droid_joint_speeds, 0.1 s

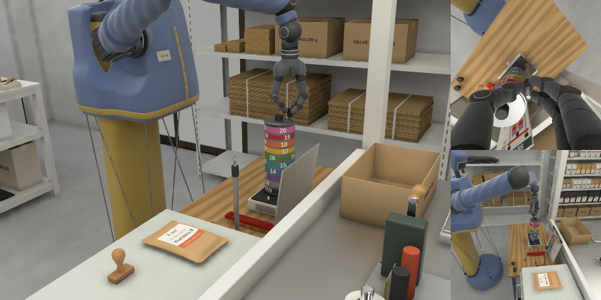R joints 117 25 -111 108 -74 20 132, 716 -52 1103, 0 -1 -100, 77 63 -1, 7, tips 0 -15 176, 15 15 177, -15 13 177. Torso joints 726. Base. Camera 1410 -1474 1556, -53 77 -36, 83 55 -4

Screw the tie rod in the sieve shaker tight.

[-0.10, 0.00, 0.11, -0.02, -0.12, -0.07, 1.77, 1.00, 0.000, 0.000, 0.000, 0.000, 0.000, 0.000, 0.000, 0.010, 0.010, 0.004, 0.000, 0.000, 0.00]
